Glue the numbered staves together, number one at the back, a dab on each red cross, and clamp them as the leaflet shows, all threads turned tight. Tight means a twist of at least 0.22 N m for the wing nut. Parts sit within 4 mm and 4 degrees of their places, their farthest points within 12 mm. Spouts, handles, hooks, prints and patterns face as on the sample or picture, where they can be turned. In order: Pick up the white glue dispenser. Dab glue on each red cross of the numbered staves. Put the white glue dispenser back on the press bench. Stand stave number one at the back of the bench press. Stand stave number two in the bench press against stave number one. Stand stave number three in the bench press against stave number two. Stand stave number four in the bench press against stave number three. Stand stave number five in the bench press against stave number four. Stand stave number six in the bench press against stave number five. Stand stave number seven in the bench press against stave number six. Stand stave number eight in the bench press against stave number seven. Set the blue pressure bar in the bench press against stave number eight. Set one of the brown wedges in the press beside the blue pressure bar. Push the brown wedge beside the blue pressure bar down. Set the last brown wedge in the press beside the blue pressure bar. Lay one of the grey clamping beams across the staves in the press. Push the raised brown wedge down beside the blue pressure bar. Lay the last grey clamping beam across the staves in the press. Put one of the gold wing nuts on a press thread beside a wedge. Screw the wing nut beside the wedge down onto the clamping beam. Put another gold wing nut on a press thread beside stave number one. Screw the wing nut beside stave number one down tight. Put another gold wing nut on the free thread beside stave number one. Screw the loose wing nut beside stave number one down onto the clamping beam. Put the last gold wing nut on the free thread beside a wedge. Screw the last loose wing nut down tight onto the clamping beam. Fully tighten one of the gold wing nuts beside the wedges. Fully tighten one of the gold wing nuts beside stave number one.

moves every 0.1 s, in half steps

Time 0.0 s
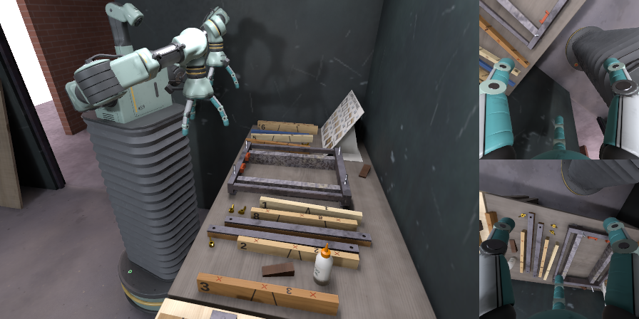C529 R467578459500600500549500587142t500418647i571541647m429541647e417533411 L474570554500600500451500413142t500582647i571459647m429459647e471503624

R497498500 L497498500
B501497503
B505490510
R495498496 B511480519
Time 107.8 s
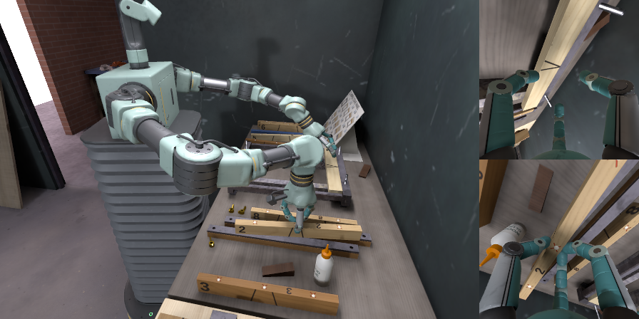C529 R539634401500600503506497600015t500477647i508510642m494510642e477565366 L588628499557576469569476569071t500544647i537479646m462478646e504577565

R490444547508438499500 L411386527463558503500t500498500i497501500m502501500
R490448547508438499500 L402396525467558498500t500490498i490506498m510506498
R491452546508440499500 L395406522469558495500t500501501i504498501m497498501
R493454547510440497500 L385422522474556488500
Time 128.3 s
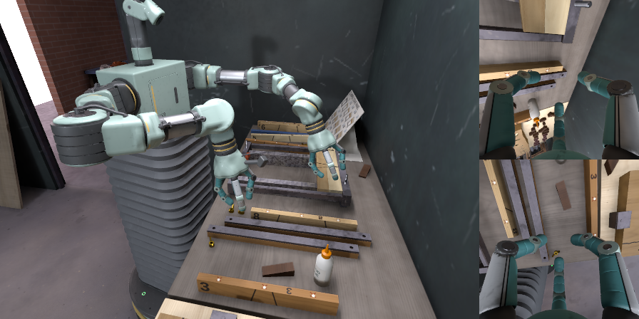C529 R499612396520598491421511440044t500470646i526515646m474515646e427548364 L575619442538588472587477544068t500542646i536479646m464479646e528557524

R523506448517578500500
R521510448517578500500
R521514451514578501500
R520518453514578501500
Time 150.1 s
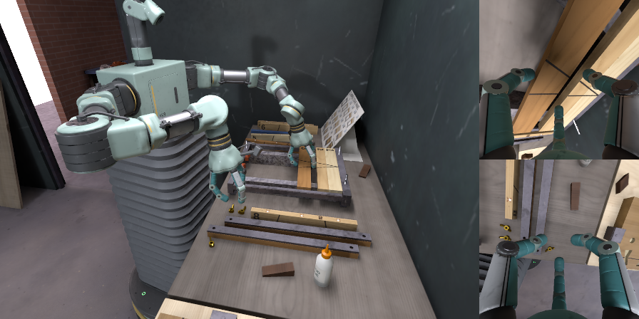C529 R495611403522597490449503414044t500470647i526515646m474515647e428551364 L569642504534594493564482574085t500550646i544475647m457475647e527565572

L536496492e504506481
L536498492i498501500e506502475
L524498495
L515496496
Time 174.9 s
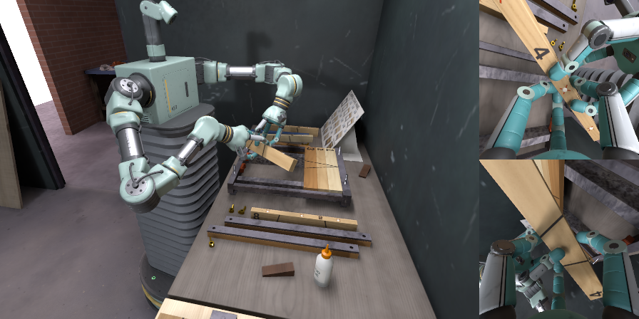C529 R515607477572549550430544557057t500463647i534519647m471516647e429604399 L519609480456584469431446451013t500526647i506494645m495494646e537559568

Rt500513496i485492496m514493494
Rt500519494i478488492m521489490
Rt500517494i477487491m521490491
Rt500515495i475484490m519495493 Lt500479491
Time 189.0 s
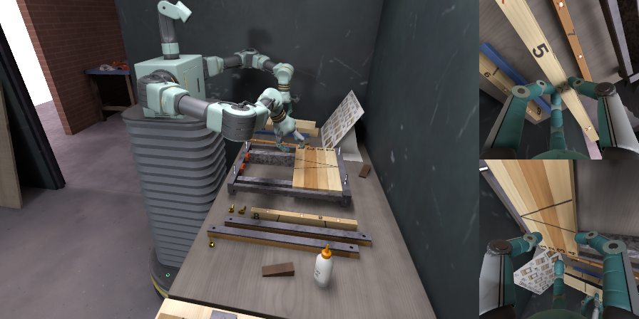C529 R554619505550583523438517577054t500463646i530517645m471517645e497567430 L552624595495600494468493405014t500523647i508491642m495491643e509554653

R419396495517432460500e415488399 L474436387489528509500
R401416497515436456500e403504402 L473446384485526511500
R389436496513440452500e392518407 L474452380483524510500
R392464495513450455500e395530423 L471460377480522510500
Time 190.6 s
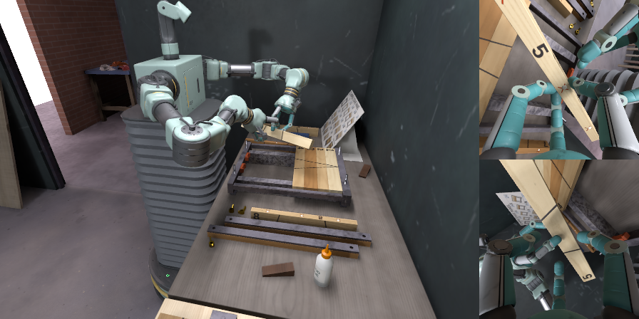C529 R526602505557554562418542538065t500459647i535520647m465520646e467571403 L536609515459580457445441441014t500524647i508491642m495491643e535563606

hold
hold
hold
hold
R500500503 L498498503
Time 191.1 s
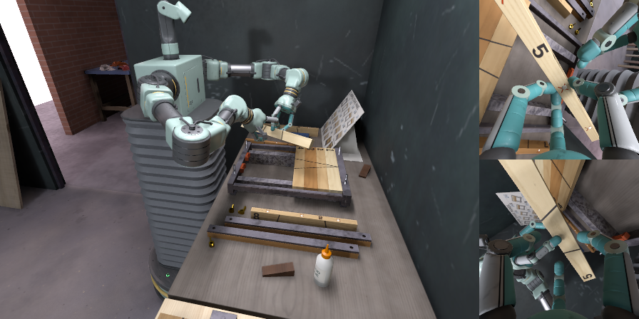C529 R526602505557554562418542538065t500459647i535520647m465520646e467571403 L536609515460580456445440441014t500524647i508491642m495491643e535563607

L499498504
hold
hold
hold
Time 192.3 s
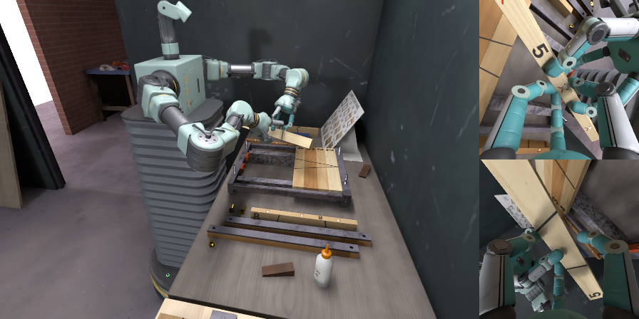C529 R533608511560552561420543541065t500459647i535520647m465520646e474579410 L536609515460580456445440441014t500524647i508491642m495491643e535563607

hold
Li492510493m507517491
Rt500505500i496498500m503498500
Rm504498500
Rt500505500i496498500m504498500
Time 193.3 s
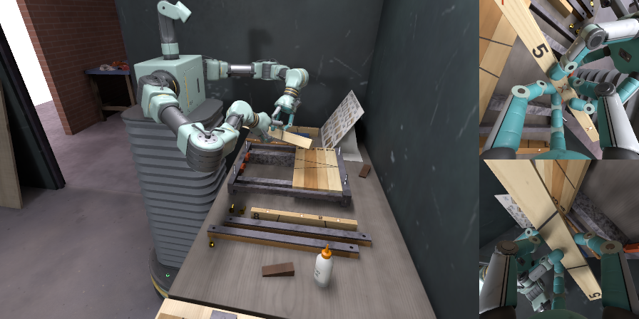C529 R533608511560552561420543541051t500468647i530518647m471516647e474579410 L536609515460580456445441441014t500524647i508491642m495491643e535563607

Rm505498500
Rt500499500i500499500m505498500
Rm505498500
Rt500503500i494496499m506498498
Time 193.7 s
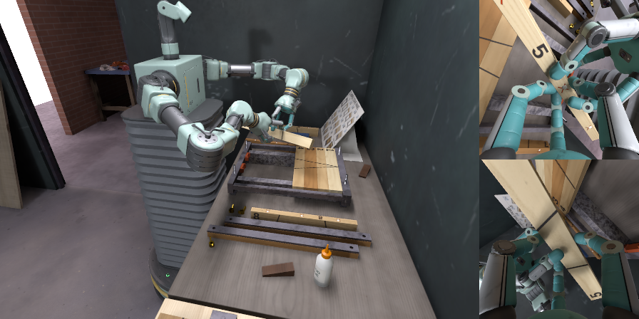C529 R533608511560552561420543541050t500466646i531518647m474514647e474579410 L536609515460580456445441441014t500524647i508491642m495491643e535563607

Rt500510497i485492495m514493494
Rt500517495i478487491m521489490
Rt500516494i477487490m521490490
Rt500515495i475485489m520494491
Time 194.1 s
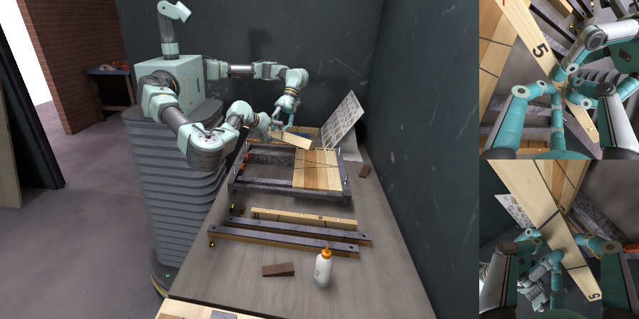C529 R533608511560552561420543541038t500474645i529518647m481504643e474579410 L536609515460580456445441441014t500524647i508492642m495492643e535563607

Ri475484488m516500494
Rt500511496i477483490m515502495
Rm515503495 Lt500480490i493510494m507517491
R496498502m516504495
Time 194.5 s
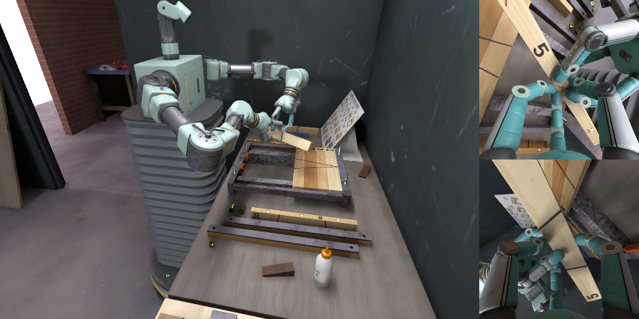C529 R533608511560552561420543541036t500475644i529519647m482503643e474579410 L536609515460580457445441441014t500524647i508492642m495492643e535563607

Lt500489496i497505497m505507496
Ri477482489m516505495 Lt500499500i500499500m501500500
Lt500501500i501499500m499499500
Lt500503500i502499500m497499500
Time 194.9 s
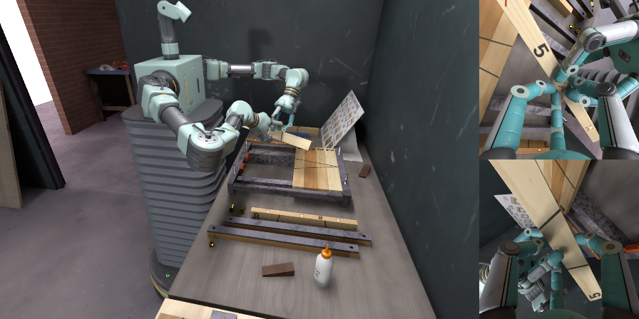C529 R533608512560553561420543541035t500476644i531518647m483504643e474579410 L536609515460580456445441441018t500526648i509490642m494490644e535563607

Ri476481488m516506495 L496498502t500504500i503499500m496499500
Lt500507499i510496502m487495501
Ri473485489m514497493 Lt500504499i513495503m483494502
L497498500t500500499i512496503m486496502
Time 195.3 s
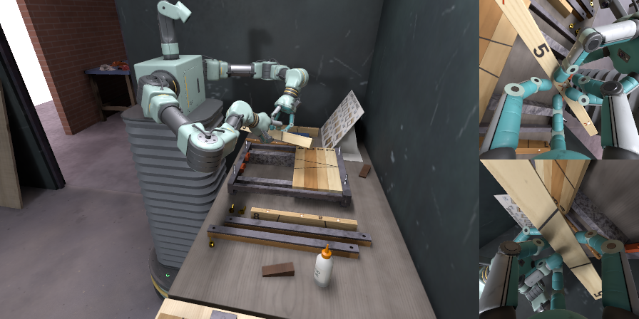C529 R533608512560552561420543541034t500478644i532518647m485504642e474579410 L536609515460580456445440441037t500532647i519487644m481486645e534563607

Li508498503m491498502
Rm513499494 Li505499502
Ri474483489m513501495 L501490506
Rm514502495 L506478512
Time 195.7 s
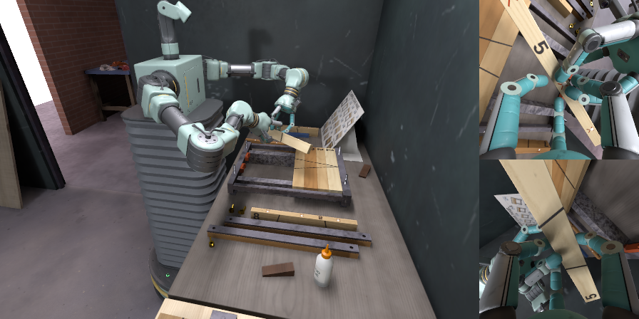C529 R533608511560552561420543541033t500479643i531519647m485501642e474579410 L536608516459580456445440441043t500530647i525485646m475485646e535563607

Ri475483489 L515464521m499500500
Rm514503495 L520454524
L525458548503496500500
L529474586509492501500
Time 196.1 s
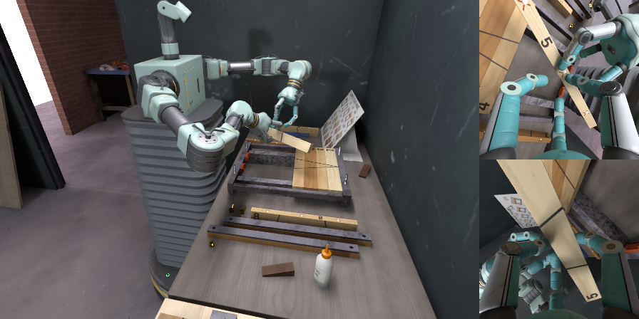C529 R533608511560552561420543541032t500479643i531518647m485501642e474579410 L540601522460581457446441440043t500530647i525485647m475485646e534559610

Ri474483489 L532490620512488501500
Rm514504495 L531500634514486501500
R504488501503506510500e510482503 L530502636516486499500
R517470497510518527500e524464508 L531506634516486499500
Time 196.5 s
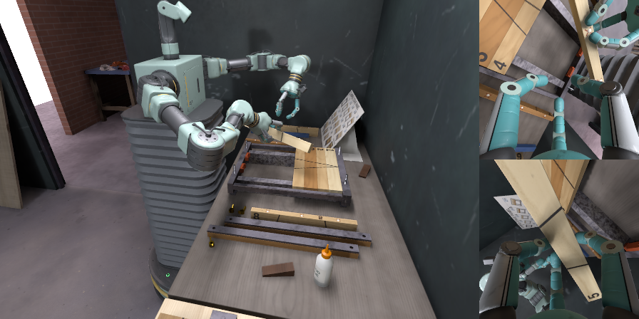C529 R534607512559554560419540544033t500479643i532518647m485502642e475579410 L547601547464584461452447430043t500530647i525485647m474485646e528555626

R528460496515526541500e535454516 L532508630516486499500
R536468494516532549500m514504495e541458522 L532514630515486496500
R539488494512532551500e542468528 L532518630515486496500
R539510494508534550500e542482533 L532522630516488495500
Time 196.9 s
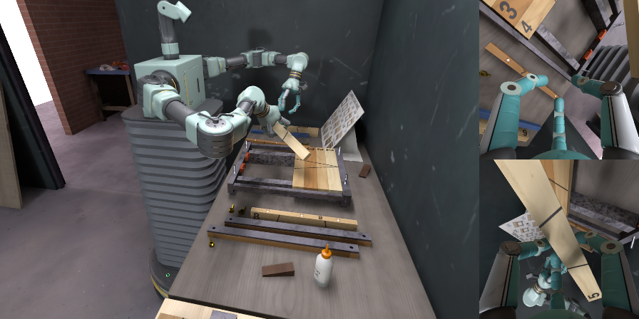C529 R541603510551566554422509562033t500479643i532518647m485502642e481571413 L553605572469588465459455421043t500530647i525485647m474485646e520552639

R536528494502534548500i474483488m514505495e545486540 L530524628518488493500
R531542495496534549500e547490544 L530530626519490491500
R525548496491534550500m515505495e553482553 L528536624519490491500
R520550500485532551500 L528544622518490489500
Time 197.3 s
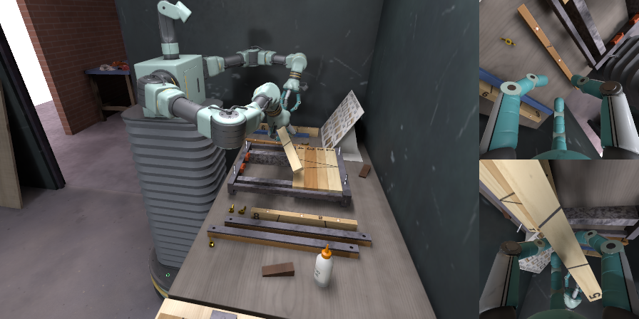C529 R547612509538583542439488578032t500479643i533517647m485502642e490568421 L559612597475593474462466414043t500530647i525485647m474485646e514552648

R516550499479528549500 L526550618519490487500
R513550499473526547500 L526558613521490485500
R510550500469524546500 L526564610519492484500
R509548501464522546500 L524572606519492484500
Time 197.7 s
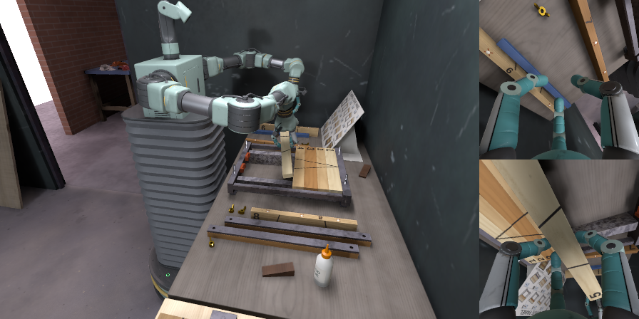C529 R549623509514597521457487590032t500479643i533517647m486502642e501564435 L565624619485598484465480408043t500530647i525485647m474485646e509555653

R506544502465518541500m515506495 L521580600520492483500
R504536501469514532500 L520588594520494483500
R500546500479510522500 L517584582520494483500
R498568499489504512500 L513574564516494485500
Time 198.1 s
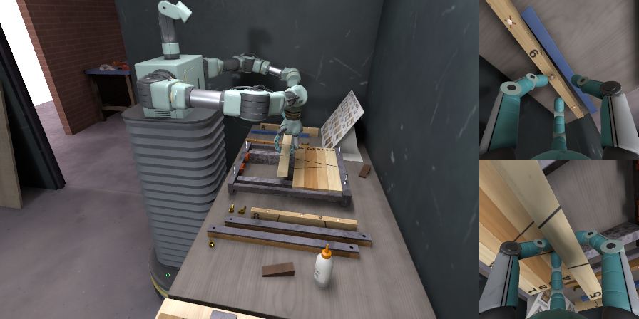C529 R550632509495600502467496594032t500479643i533517647m486502642e508561452 L569640637496600496468495405043t500530647i525485647m474485646e506561656

R495570496 L508550540511496488500
R496542495 L503524517
R497510498
hold
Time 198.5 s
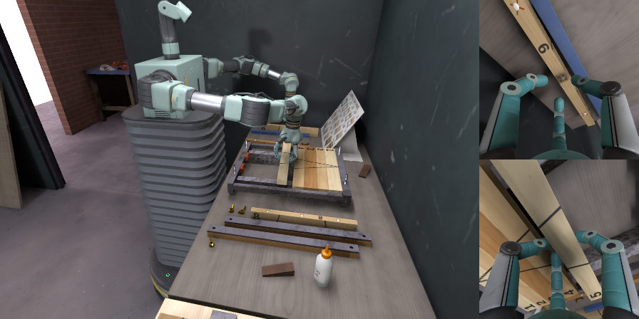C529 R549640509494600501467497594032t500479643i533517647m486502642e509567454 L571646641500600500469500405043t500530647i525485647m474485646e505564656

L496496499
hold
hold
R497496498t500506498i472484488m515507495 L498496496
L496494495
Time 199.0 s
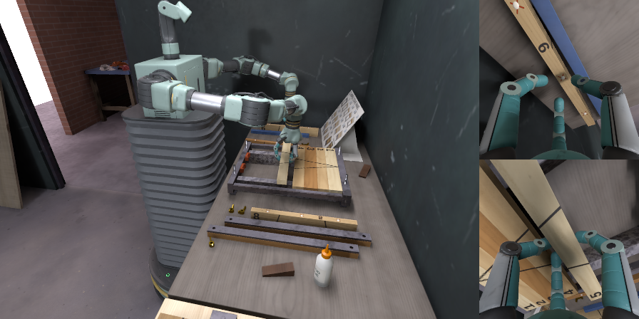C529 R549640509494600501467497594032t500479643i533517647m486503642e509567454 L570646641500600500469499405043t500530647i525485647m474485646e505564657

hold
R497494498
hold
R497496498
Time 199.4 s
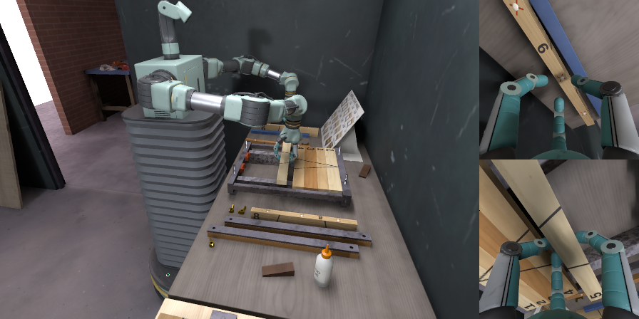C529 R549640509494600501467497594032t500479643i533517647m486503642e509567454 L570645641500600500469499405043t500530647i525485647m474485646e505563657

R497498498 L497500498
R497506498499502502500 L498516496503500500500
R497512498 L499534494
R496520499499502502500 L498542496
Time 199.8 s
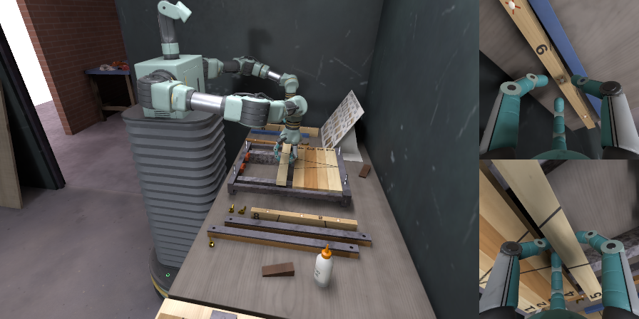C529 R549642509493600501468497595032t500479643i533517647m486503642e509568455 L570649640500600501469500405043t500530647i525485647m474485646e506565656

R497522498 L498538499
R496520499 L498524499
R496514499 L497508498
hold
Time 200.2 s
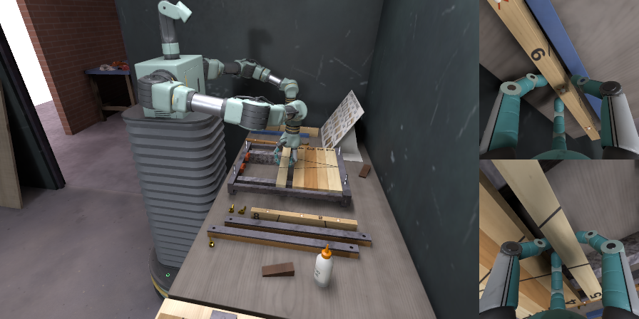C529 R549646509493600501468497595032t500479643i533517647m486503642e508571455 L571655640500600501469501405043t500530647i525485647m474485646e507568654

hold
Rt500505498m516508495
hold
hold
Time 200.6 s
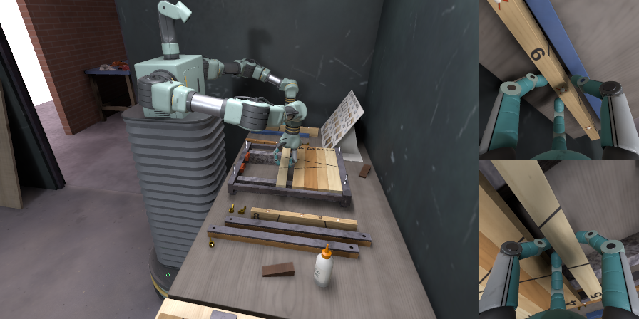C529 R549646509493600501468497595032t500479643i533518647m486503642e508571455 L571654640500600501469501405043t500530647i525485647m474485646e507568654

R498498499t500502499i485491496m507502498 Lt500495500i496502500m504503500
Rt500499500i499500500m500499500
Rt500498500i501501500m499501500 Lt500495500i496503500
Rt500497500i502501500m497502500 Lt500495500i496503500m504502500
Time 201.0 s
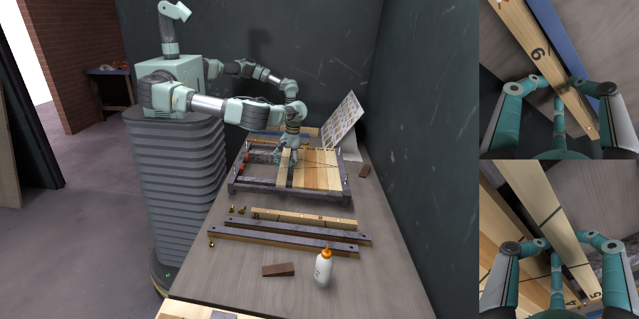C529 R549646509493600501468497595035t500478644i535518648m485502642e509571456 L571654640500600501469501405035t500525647i522487647m477487647e507568654

Rt500496500i502502499m497503500 Lt500495500i496503500m504503500
Rt500490501i505504499m488509502 Lt500497500i500501500m504503500
Rt500486502i507505499m483514503 Lt500501500i501500500m505503500
Rt500488502i504503499m485513503 Lm505504499
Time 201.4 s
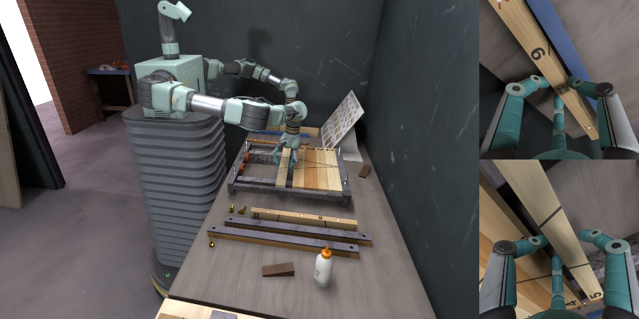C529 R549646509493600501468497595053t500468645i539522647m476511644e509571456 L571654640500600501469501405031t500523647i521488647m481488647e507568654

Rt500492502i499500500m487511503 Lt500500499m506504499
Ri495498500m489508502 Lm505504499
Ri495497500m490506501 Lm505504499
Rt500499500i496498500m492504501 Lm505504500
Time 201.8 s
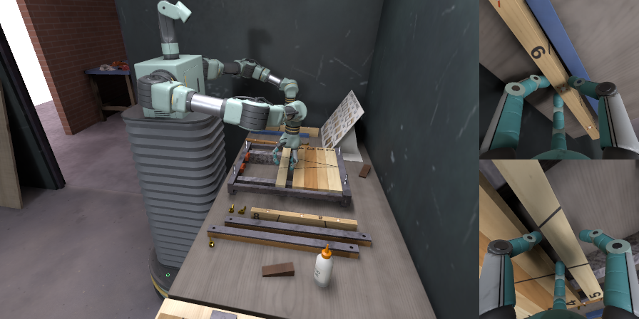C529 R549646509493600501468497595066t500461646i537521647m466522646e508571455 L571654640500600501469501405029t500525647i521488647m485490647e507568654

Rt500498500m493502501 Li498501499m501502499
Lt500492497i490506496m508507495
Rm494499500 Lt500485494i482510491m516511489
Lt500481492i480512489m520514486
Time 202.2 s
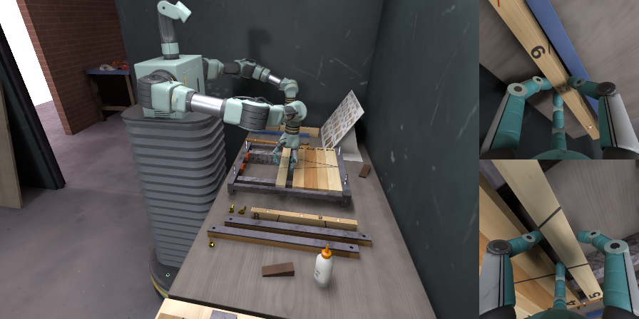C529 R549646509493600501468497595067t500460646i535520647m464524647e508571455 L571654640500600501469501405020t500524646i514490644m490491645e507568654

R497496498498500493500m495498500 L498490499t500481491i487510492m515514489
R494492498496502482500m495497500 L497478498t500479490i494510496m508513493
R491488499494502471500 L497462498t500481492i490509493m512512491
R490486497495504466500m497497500 L497446498e500470503
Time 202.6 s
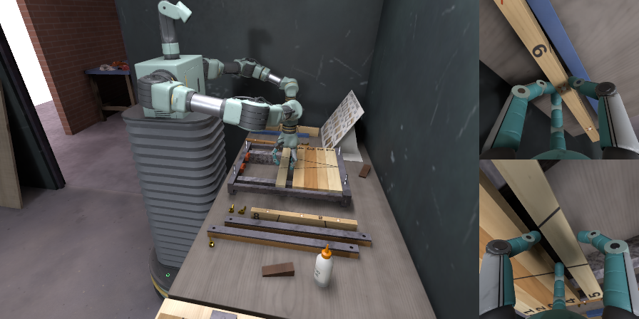C529 R549646509503600499468502595068t500459646i535520647m462522647e508570453 L571652640500600501469501405014t500524646i508491642m496491643e506566655

R487486498493502465500 L497430498e499468504
R487488498493502465500m501499500 L497414498e498466506
R487488501493502465500m504500500 L496424499e496472505
R487488501495502466500t500501500 L497454500
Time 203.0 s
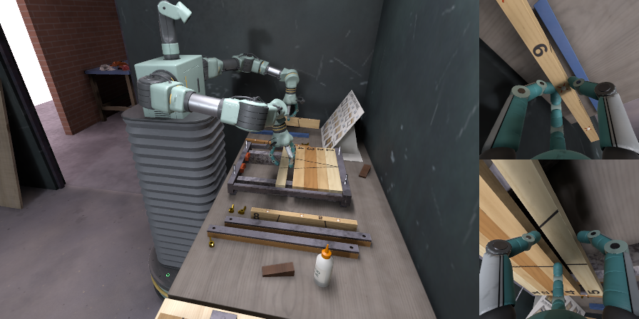C529 R548644509526596494471513595068t500459646i535520647m461520647e506569449 L571639640500600501469501405014t500524647i508491642m496491643e504560657

R501488498494502474500 L497482498
R524494490m502500500
R538496488499500494500
R535498489 Lm510514491
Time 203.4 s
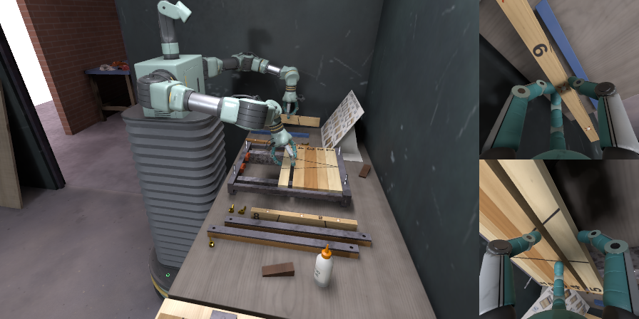C529 R551642508537593492474519595066t500460646i536521647m464520647e507568449 L570637640500600501469501405014t500524647i508491642m496491643e504559657

R522498494
R514496495
R508496496
hold
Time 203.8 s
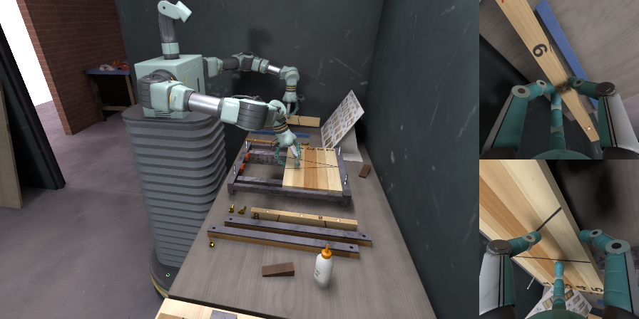C529 R555642507537593492474518595068t500460646i538522647m465520647e507568449 L570637640500600501469501405014t500524647i508491642m496491643e504559657

R493496500i496498500
R479494502i495497500
R475492504i494497500
R482492501i498499500
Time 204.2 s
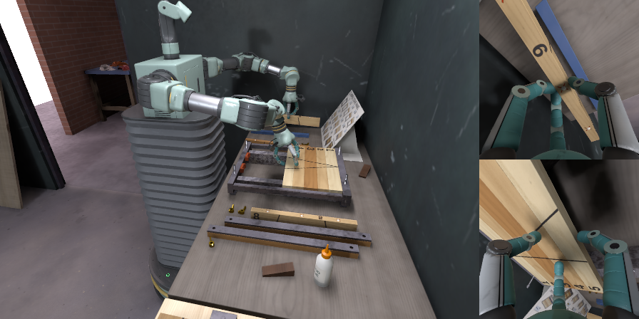C529 R553642507537593492474518595065t500460646i535520647m465520647e506568448 L571637640500600501469501405014t500524647i508491642m496491643e504559657

R490494500
Ri501501500
hold
R496492499500494500500t500496500i504502500m497502500 L496490492500502500500
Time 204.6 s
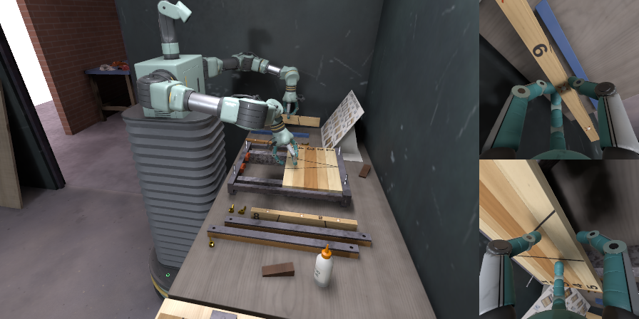C529 R552641508537593492474519595065t500460646i534520647m465520647e506568448 L571637640500600501469501405014t500524647i508491642m496491643e504559657

R490458497498470496500t500492500i508504500m493504500 L487464461496508502500
R479418495496442492500 L477436424495514504500
R470390490496424485500t500495500e472422430 L469422396492516507500
R463384490500418480500e457424419 L464426387492516507500
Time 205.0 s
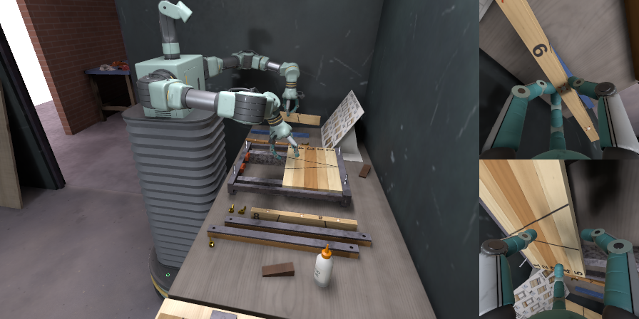C529 R549629507542591503447522582080t500452646i541524647m458524647e504559440 L568628629498600498462497407014t500524647i508491642m496491643e505555657

R453384490508422471500 L464436382491518509500
R444390492517426463500 L463444381490518507500
R429404488527434456500 L464452380490516507500
R418422487534442453500 L464456377487514508500
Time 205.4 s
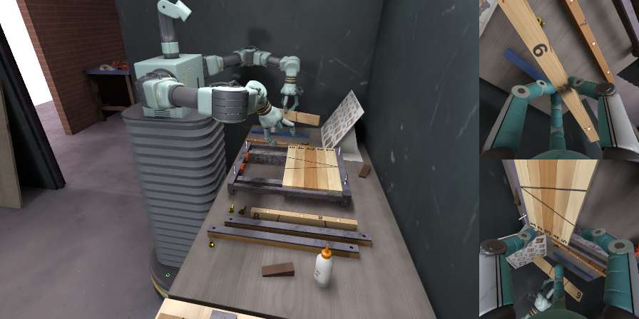C529 R540608507553578534420532551081t500451646i542524647m458524647e489552420 L561618606492599492453490413014t500524647i508491642m496491643e509551653

R413450486535454459500 L462462376489514509500
R424474489532466466500e393562422 L463464374486514509500
R452492495520480480500e435540457 L463470374485512511500
R478498499 L463476374485512511500
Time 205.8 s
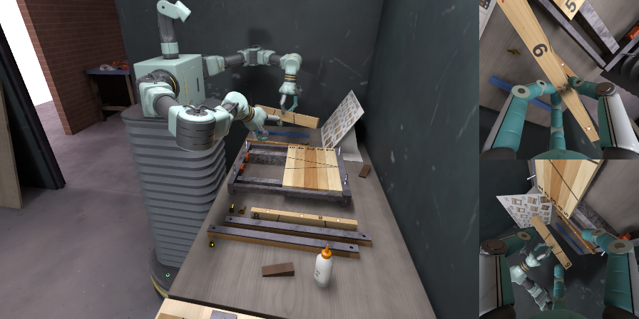C529 R526601505557556561418542539081t500451646i542524647m458524647e470562404 L555612582485598485446480418014t500524647i508491642m496491643e517550644

L465480375482510511500
L464482377482510511500
L462484376481510513500
L460486372481508513500
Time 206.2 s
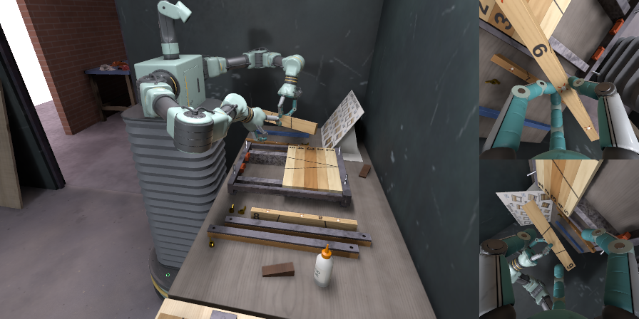C529 R526601505557555561418542538081t500451646i542524647m458524647e469563403 L548609558477594476443467425014t500524647i508491642m496491643e525553633

L460490372478508514500
L461492373478506514500m510515491
L463494374477506515500
L465494378478506516500
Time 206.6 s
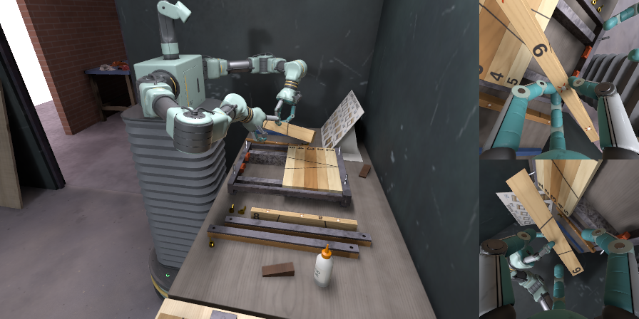C529 R526601505557555561418542538081t500451646i542524647m458524647e469563403 L541608533467587465443452433014t500524647i508491642m496491643e531558618

L466496394481504513500
L472496416483504510500
L484498451
L491496481
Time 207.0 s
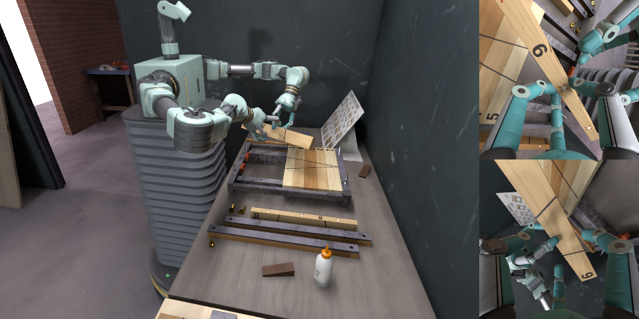C529 R526601505557555562418542538081t500451646i542524647m458524647e469563403 L536608516460581457445441441014t500524647i508491642m496491643e534564607

L497496500
hold
hold
hold
